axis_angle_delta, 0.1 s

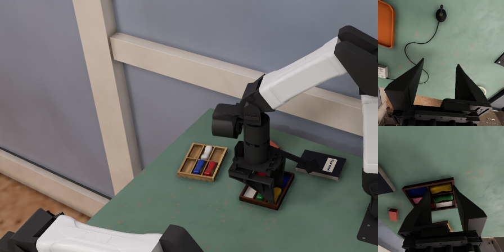R 294 -250 29, 0 1 -100, -3 100 1, 54. L 398 296 114, -5 0 -100, -3 100 0, 75. Camera -78 725 1002, 41 -69 -60, -89 -45 -9

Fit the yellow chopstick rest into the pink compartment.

right position: 0.0 0.0 -0.3
